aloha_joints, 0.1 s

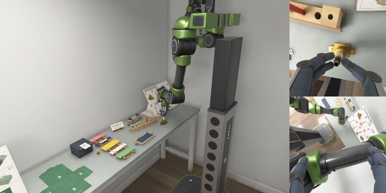R joints 17 81 134 -12 109 0, 246 -234 1629, 10 8 -99, 89 -45 5, 126, tips 0 -75 146, 12 74 147, -12 74 147. L joints -37 10 75 25 -69 120, 428 -71 908, 0 19 -98, -3 -98 -19, 15, tips 0 17 145, 12 -15 147, -12 -15 146. Torso joints 832. Base. Camera -557 1335 1723, 61 -71 -35, -76 -65 -3
[-0.648, 0.166, 1.312, 0.443, -1.203, 2.089, 0.12, 0.000, 0.017, 0.145, 0.012, -0.015, 0.147, -0.012, -0.015, 0.146, 0.290, 1.411, 2.339, -0.206, 1.900, 0.006, 1.00, 0.000, -0.075, 0.146, 0.012, 0.074, 0.147, -0.012, 0.074, 0.147, 0.832, 0.000, 0.000, 0.000]

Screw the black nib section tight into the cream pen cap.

[-0.680, 0.134, 1.353, 0.185, -0.998, 2.763, 0.12, 0.000, 0.016, 0.145, 0.012, -0.015, 0.147, -0.012, -0.015, 0.146, 0.290, 1.411, 2.339, -0.206, 1.900, 0.006, 1.00, 0.000, -0.075, 0.146, 0.012, 0.074, 0.147, -0.012, 0.074, 0.147, 0.832, 0.000, 0.000, 0.000]
